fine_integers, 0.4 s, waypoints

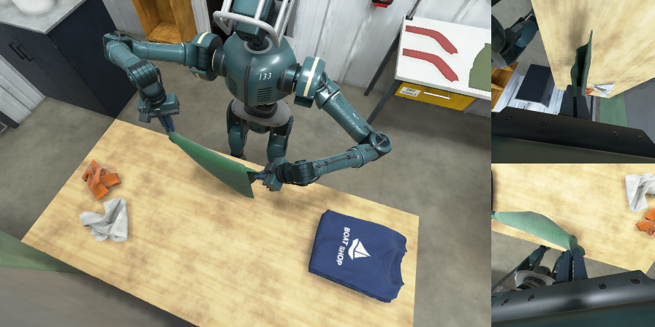R 419 -170 1282, 7 8 -99, 49 -87 -4, 4. L 406 146 1114, -5 -67 -74, 100 -7 0, 3. Base. Camera 772 259 1936, -43 -19 -88, -36 93 -3
41869,-17017,128225,-29733,-7811,-1388,432,40586,14556,111373,18569,17346,-7257,308,0,0,0

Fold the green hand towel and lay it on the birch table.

41079,-17042,125157,-28474,-12294,-1158,0,40085,16492,112976,19208,18387,-6022,0,-1,4,0
